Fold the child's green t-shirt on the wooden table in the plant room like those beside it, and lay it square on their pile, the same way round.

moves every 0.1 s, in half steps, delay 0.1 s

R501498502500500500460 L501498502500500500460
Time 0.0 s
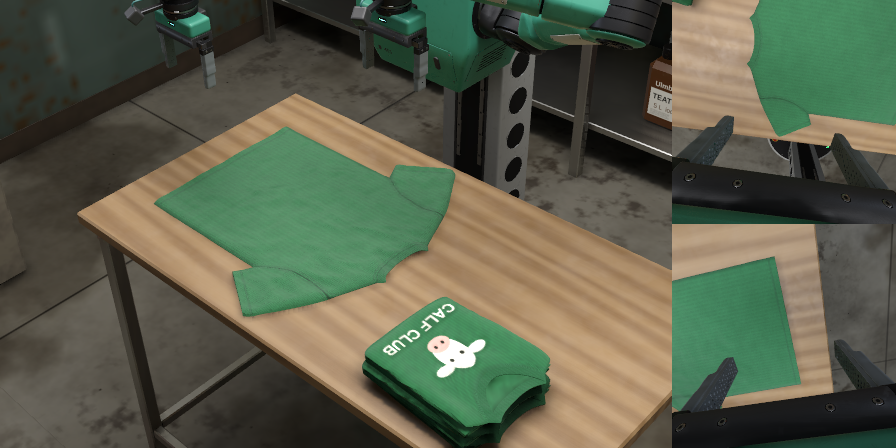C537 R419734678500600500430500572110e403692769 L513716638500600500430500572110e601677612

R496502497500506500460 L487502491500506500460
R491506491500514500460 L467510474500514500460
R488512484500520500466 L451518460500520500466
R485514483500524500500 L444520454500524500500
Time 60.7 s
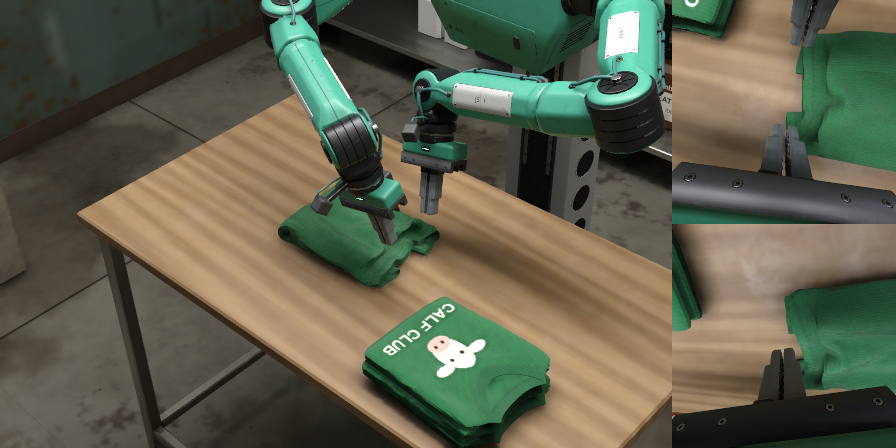C537 R509771595528596503427520565006e467708683 L526771613490592461427520566014e593695571

R452494533491500491522 L460494545495498489500e418498527
R446496536491500491500 L455496549496498487500e410504535
R444496539490500489500 L452496553495498485500e407504542
R438498542490500489500 L451498553493496486500e404506550
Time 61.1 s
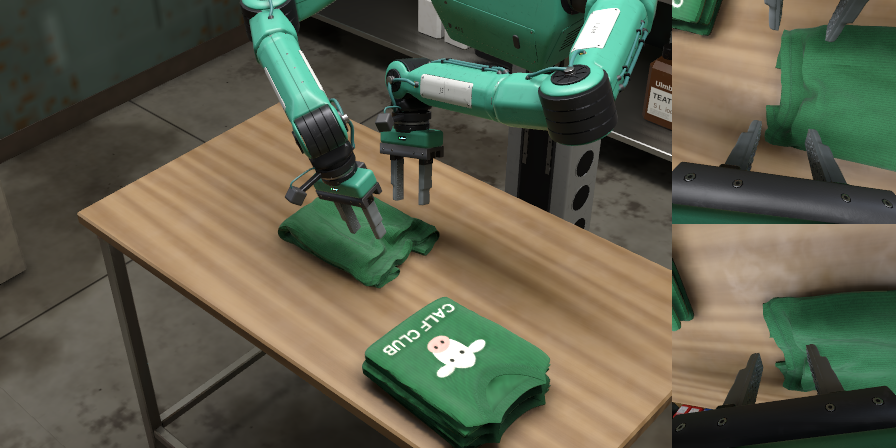C537 R498770601534594496428529564050e455710696 L516770623499591458428529564050e572695579

R435498545488500488500 L448500557493496486500e404506559
R436502547488500488500 L445502561494496483500e402500564
R438504546488500488500 L446504558494498483500e406486576
R440508545487500487500 L448506557492498484500e412488579
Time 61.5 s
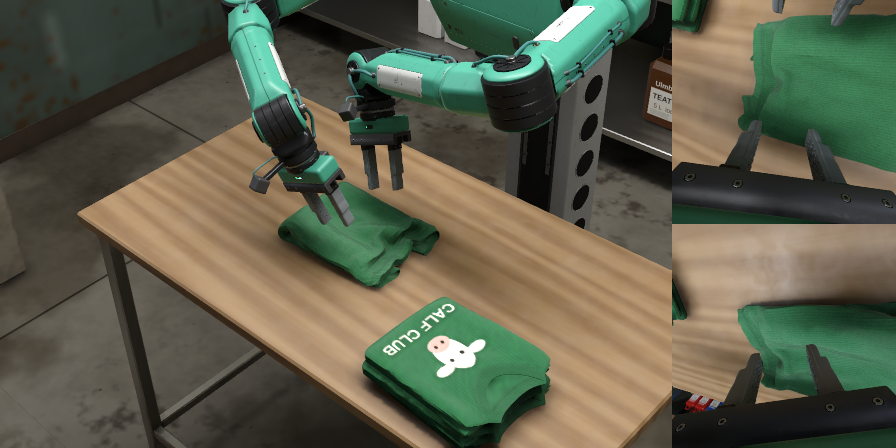C537 R486771609541590489431539561050e447713707 L507771633510588454430539560050e556695589

R440510545487500487500e472524565 L449508554492498484500e418488583
R443510544489500487500 L451512553494496483500e425488586
R447512542489500487500 L453512550494496483500
R453518541488500490500 L458516545493498486500
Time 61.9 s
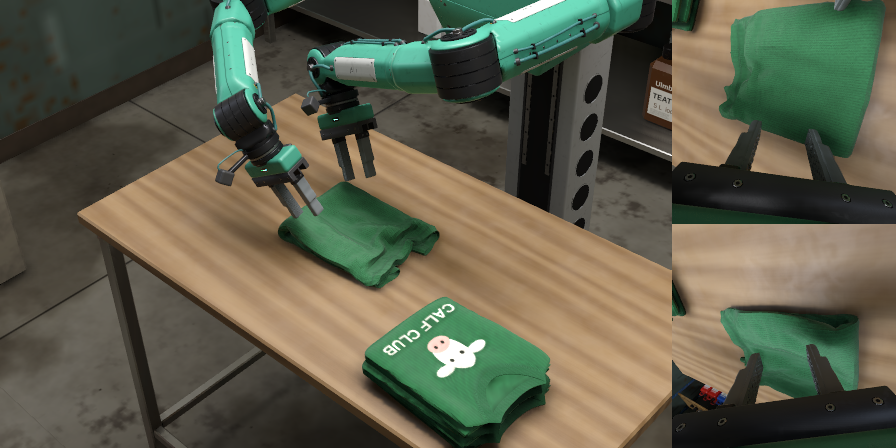C537 R473773618550585481435551557050e441717722 L495773645522584450435551556050e539692606

R456516537488500490500 L460516540494498487500
R463514534491500491500 L467516537496498488500
R469514529491500491500 L471514532496498488500
R477514525492500493500 L477514525496498491500
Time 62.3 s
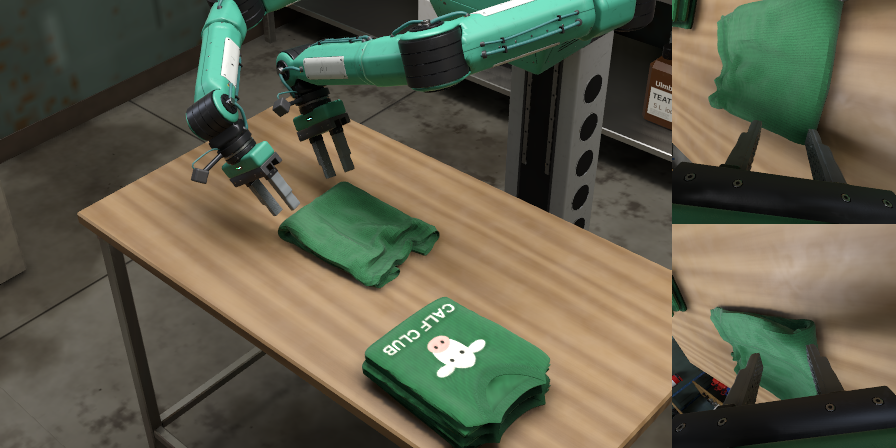C537 R463776626556579475440560553050e438722733 L486776654531579447439560552050e529697621

R481510521495500494500 L483510520496498493500
R490506512 L492506511498500496500
hold
hold
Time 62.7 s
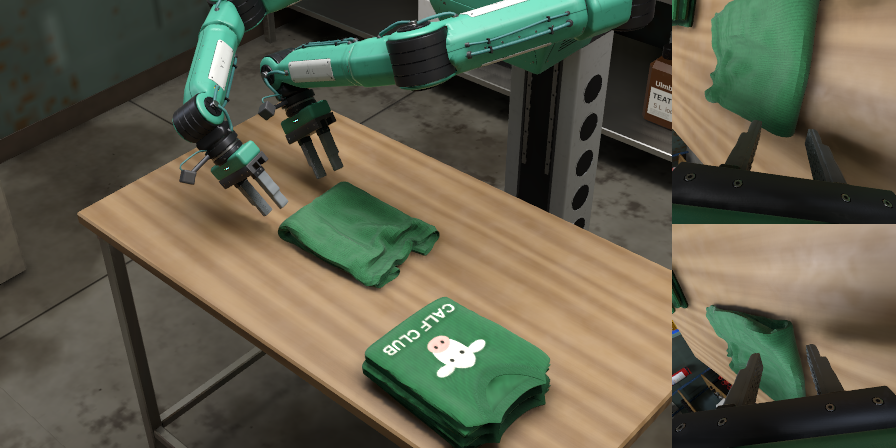C537 R458779631560575471443565550050e438725738 L482779658537575445442565550050e525701629

hold
hold
hold
hold
R505496497 L505498497
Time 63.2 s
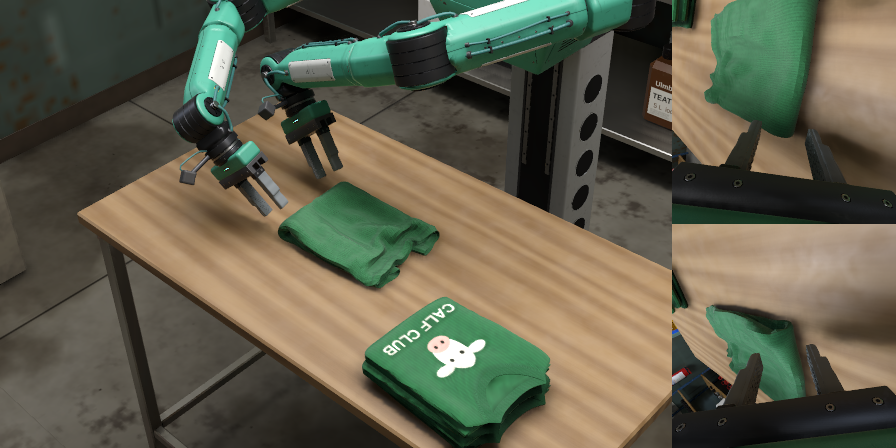C537 R459779630559575472442564550050e438725738 L482779658536575445442564550050e525701629

R507496496 L507498496
hold
hold
hold
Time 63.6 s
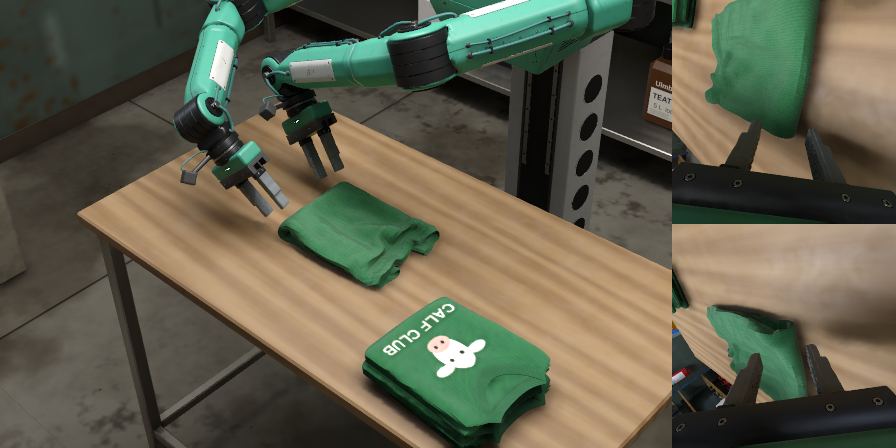C537 R459779630559575472442564550050e438725738 L483779657536576445442564551050e526701629

R509508496500498500500 L506506495
R517516489 L512516488500498500500
R522524487 L515522486e502510495
R521524488 L515522486
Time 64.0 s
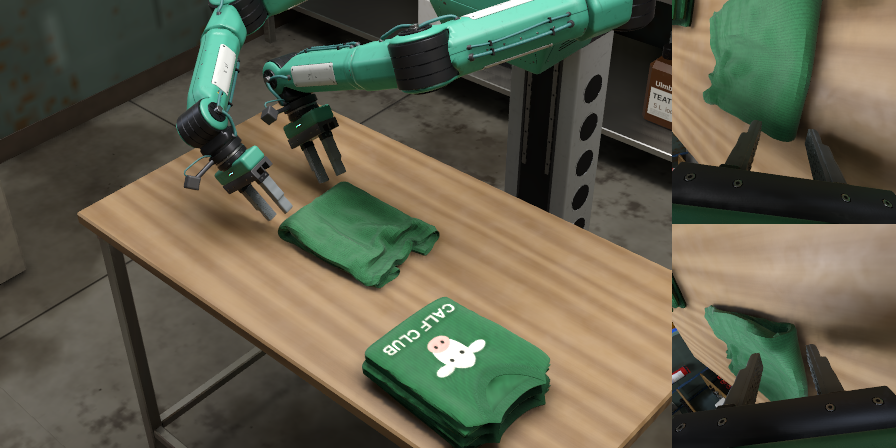C537 R461782628560575472442564550050e439727735 L484782656537575446442564550050e526702627

R521522488 L514520488
R519514488 L517516489
R517510489 L517510489
R513506491 L515506490
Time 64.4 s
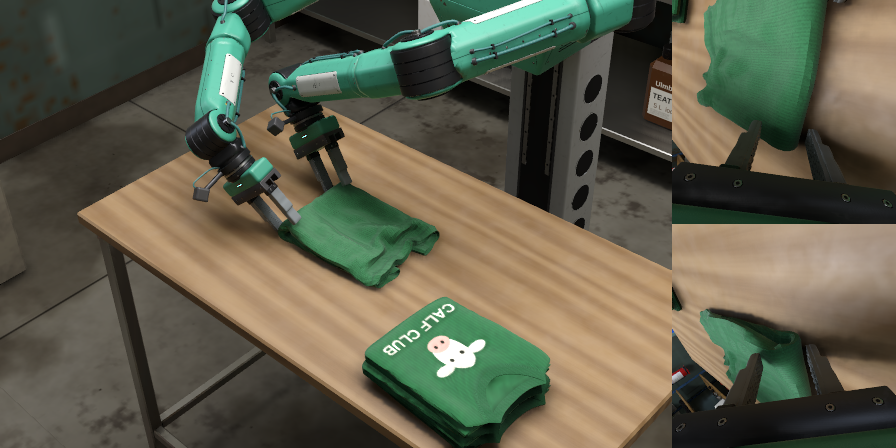C537 R465786626560575472442565550050e441729733 L487786653537575446442564550050e527704625

R512502492 L512502492
R510500493
L506500495
L506500495
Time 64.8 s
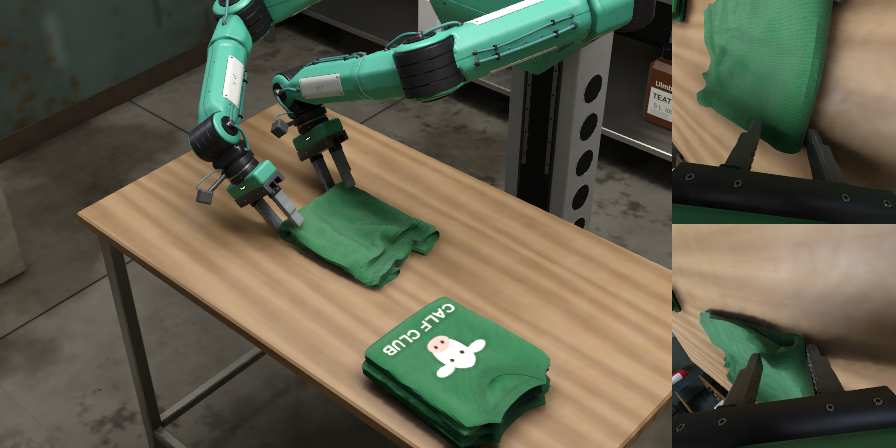C537 R466786625559575472442564550050e441729732 L488786653537576446442564550050e528704624

R505500497
hold
R504500498498500501490 L504502498500500500488
R503504501498500501490 L500504500
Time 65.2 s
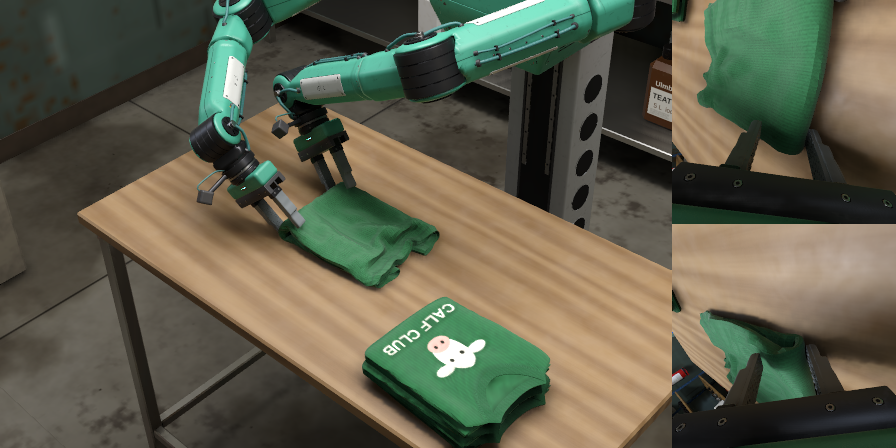C537 R466786625559576472442564550050e441729732 L488786652537576446442564550050e528703623

R499506503500500500490 L499506503
R497502504500500500497
R499498503500500500504
hold
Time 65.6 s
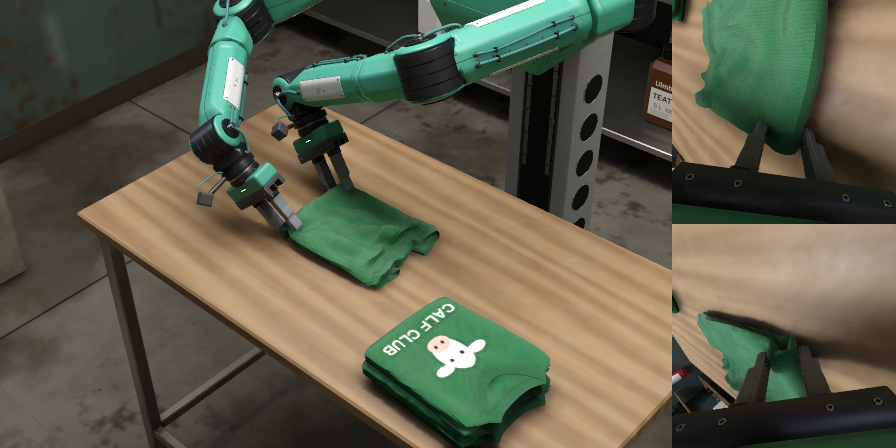C537 R466787625559576472442564550037e441730732 L488787652537576446442564550038e528704624

L501500502500500500500
hold
hold
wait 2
R503500501500500500489 L501500502501500502488
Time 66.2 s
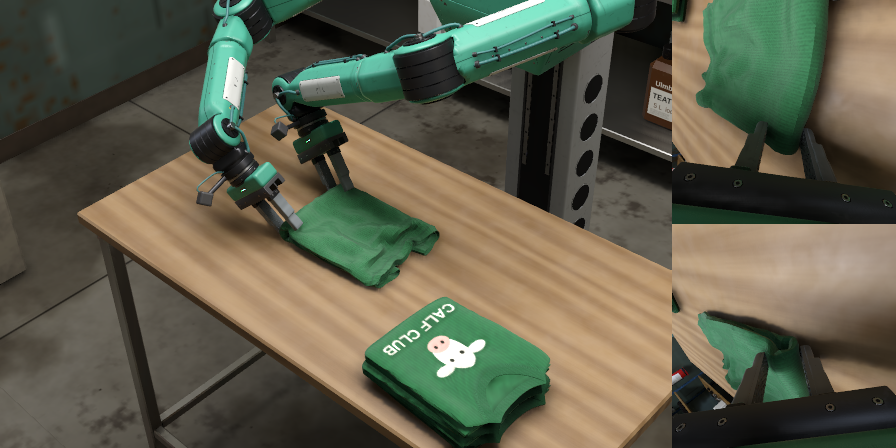C537 R466787625559576472442564550037e441730732 L488787652537575446442565550038e528704624

R500502504 L498504505
R496504506500500500492 L496504506
R497502504 L497502504
R501500502500500500503
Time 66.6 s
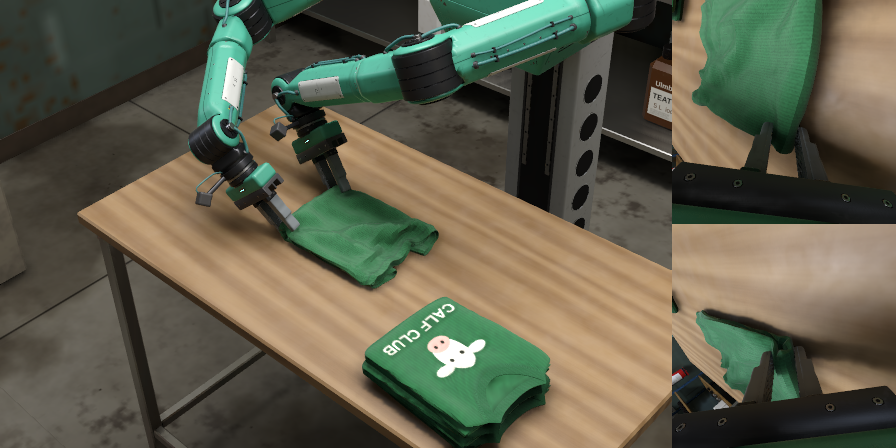C537 R465788626559575472442564550023e441730733 L487788653537575446442564550026e527705625

hold
hold
hold
hold
R501502502500500500490 L499502503500500500490
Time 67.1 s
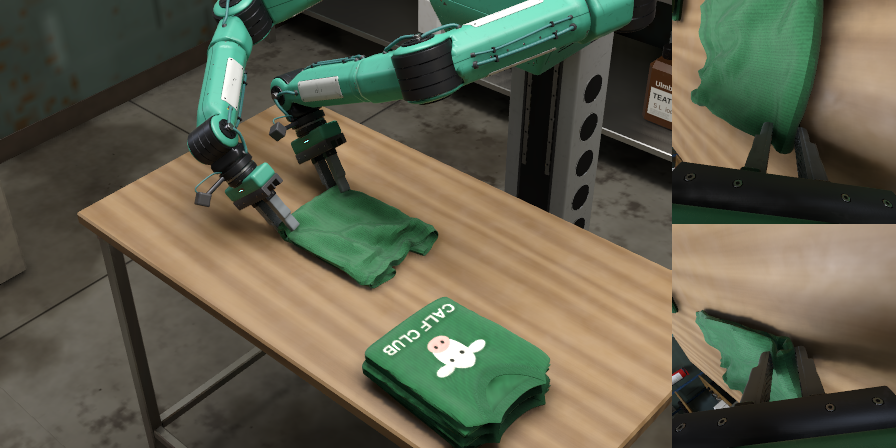C537 R465788626560575472442565550026e441730733 L487788653537576446442564550026e527705625

R497504504500500500490 L497504504500500500490
R496506506500500500491 L496506506500500500490
R496504506500500500492 L496506506500500500492
R500504504501500502494 L500502504500500500493
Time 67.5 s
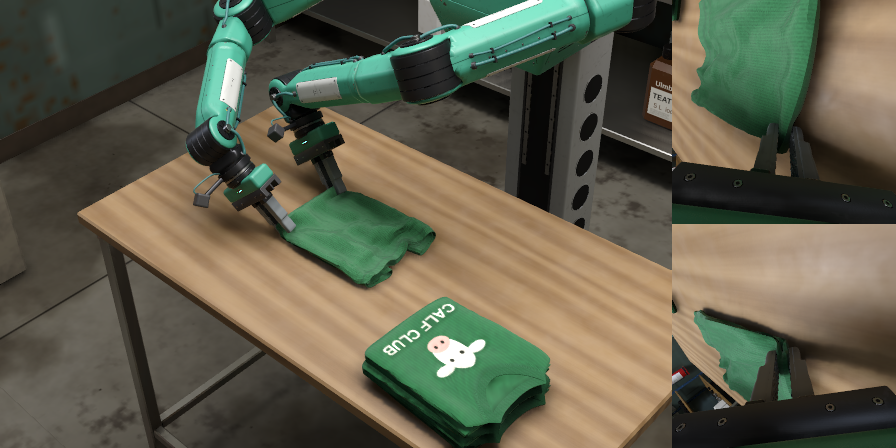C537 R464789626560575472442565549010e441731733 L486789654537575446442564550008e527706626

R501502502501500502495
hold
L502502499
hold
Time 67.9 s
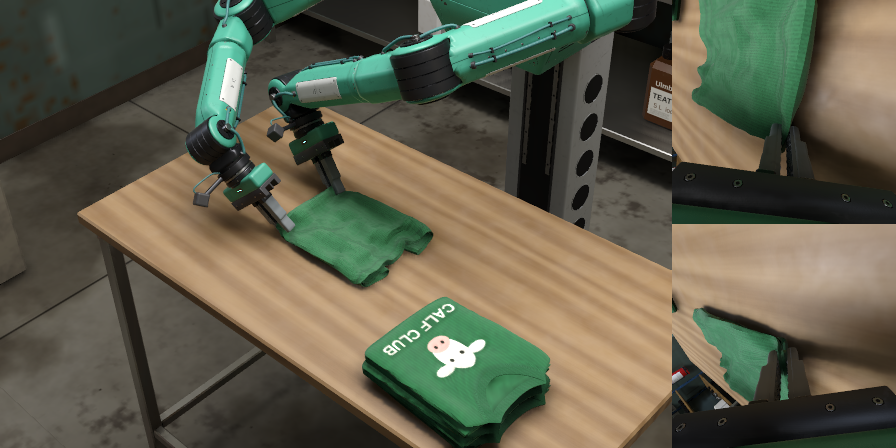C537 R464788627560575472442565549008e441731734 L486789654537575446442565550007e527707627

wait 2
R501496502 L503492501
R499488503 L501484502
R503476501502500504500 L504474500502500504500
R505464497504500504500 L507464496e505474484
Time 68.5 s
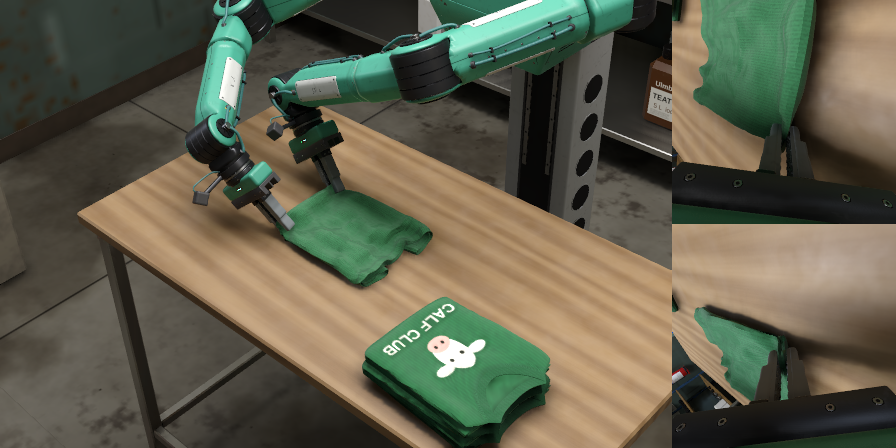C537 R464787627560575472442565549008e441730734 L485788654537575446442565550007e527706627

R512450492505500506500 L512452492504500504500e511464472
R516442488506500508500e494462479 L516444488506500508500e516458461
R523438484510500511500e495452471 L522438482510498511500e527454446
R528434480512500514500 L528434480512498514500
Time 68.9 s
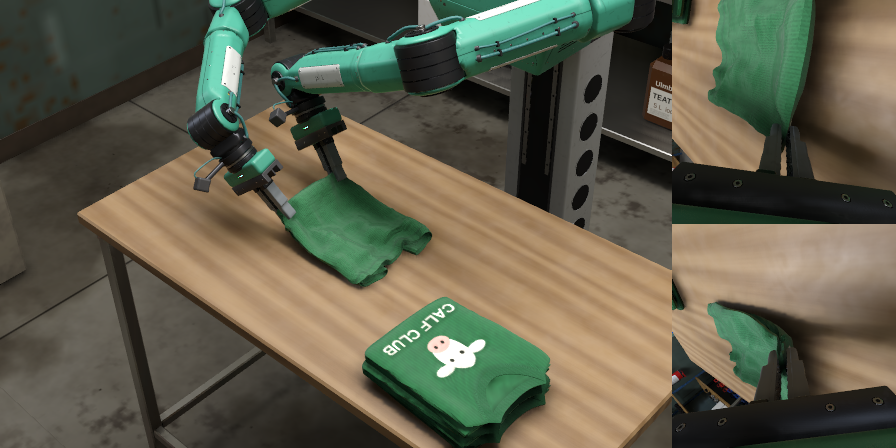C537 R465779626557578474440561552007e439725732 L487779653534578448440561552007e529699621

R532432475512498516500 L532432475512500516500e540426442
R537426471515498517500 L537428471515500517500e550416439
R539422467516500519500 L539424470515500517500e564430430
R541422466516500519500 L541422466516500519500e575448425
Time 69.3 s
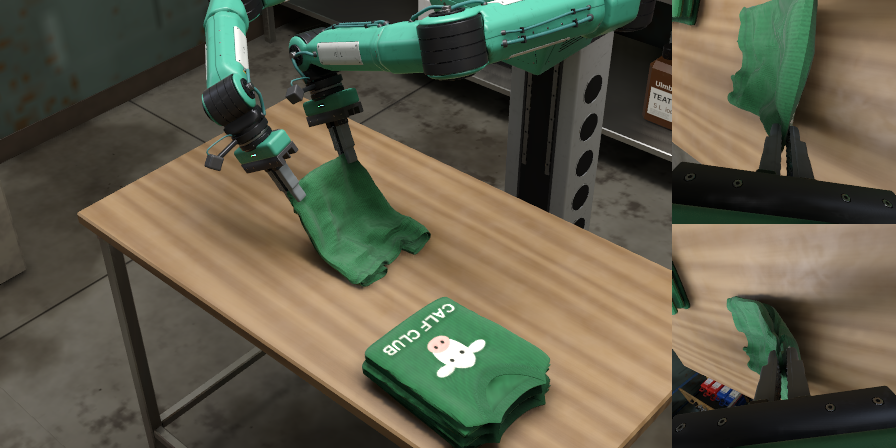C537 R471765621548586482433549556007e439713723 L493765648525586455434549557007e538684608

R543422465516500519500 L542422463515500517500e579454430
R543422465516500519500 L544422463515498517500e585458433
R545422464516500519500 L543424465515498517500
R545420464516500519500 L543422465516500519500
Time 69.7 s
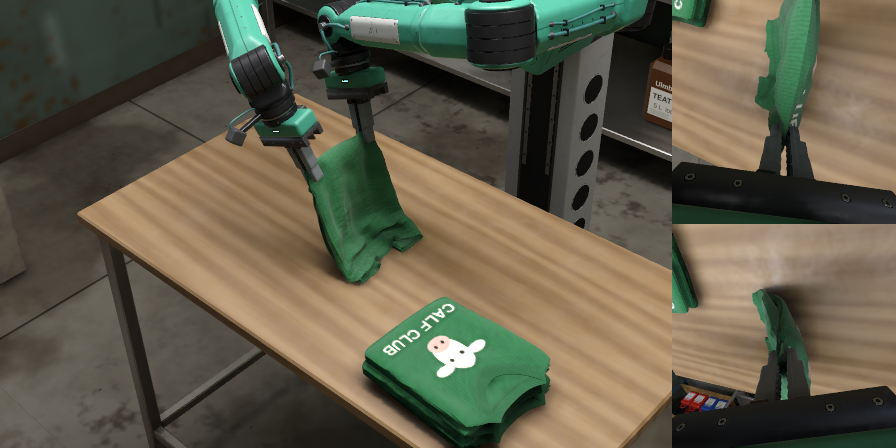C537 R479749613536593492428533561007e444699710 L501749641513593465428533561007e555673593

R543422465516500519500 L543424465515500517500
R539424467514500520500 L541426466515500517500
R537426471513500518500 L537428471514500515500
R532428475512500514500 L530430474513500513500e582482473
